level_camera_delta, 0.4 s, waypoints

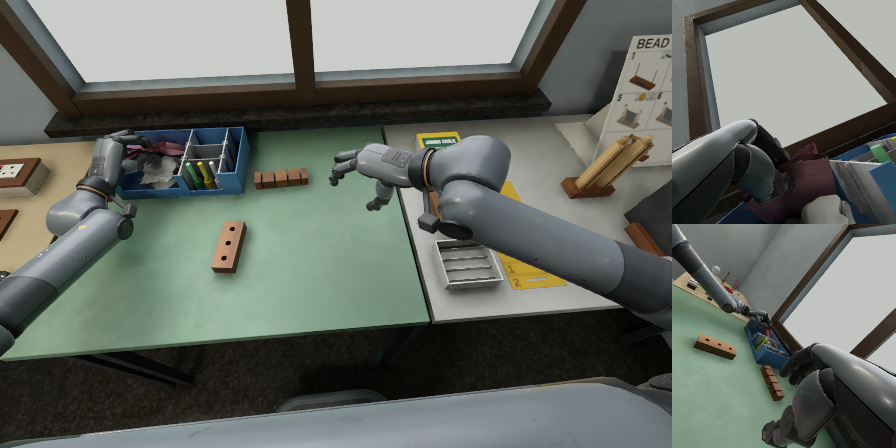R 36 433 370, -32 92 22, -77 -39 51, 64, tips 17 7 123, 27 87 124, 6 87 125, -13 40 66. L -445 493 552, 26 51 82, 9 83 -55, 0, tips 17 -38 123, 24 -55 124, 6 -55 124, -13 -41 60. Base. Camera 1364, 0 83 56, 100 0 0

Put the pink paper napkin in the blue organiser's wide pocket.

R500500499500499500500t500499500i500501500m500501500r500500500 L500509498500500500501t500496499i500503499m500501499r500500501 B500500500
